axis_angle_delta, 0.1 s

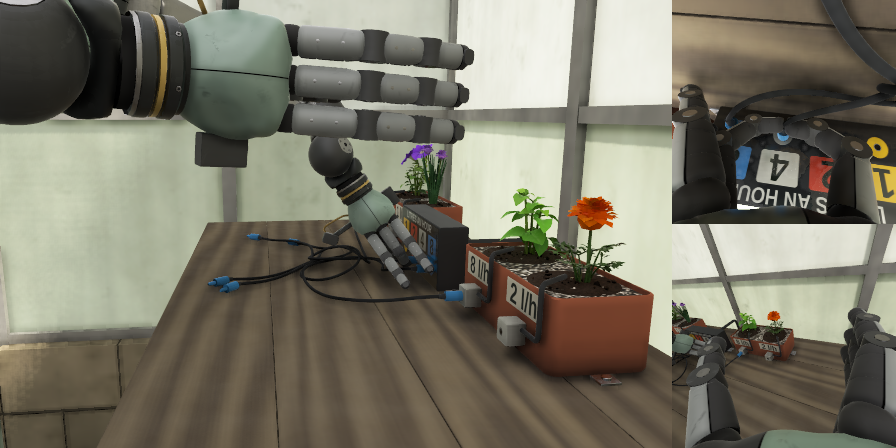R 445 -302 1116, 89 44 -7, 44 -90 -4, 126, tips 0 -75 145, 23 74 147, 0 74 147, -23 74 147. L 574 230 841, 56 -7 -82, 0 100 -9, 0, tips 0 10 127, 23 -88 141, 0 -7 129, -23 -84 143. Base. Camera 387 -727 1099, 7 98 -19, 100 -7 0

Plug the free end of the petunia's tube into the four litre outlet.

right position: 0.2 0.0 -0.1
left position: 0.4 0.0 0.4; rotation: -0.21 -0.83 0.52 1.0; thumb: 0.0 -2.2 -1.9; index: 0.0 0.0 0.0; middle: 0.0 3.5 -3.5; ring: 0.0 -0.5 -0.3
base: 0.0 0.0 0.0
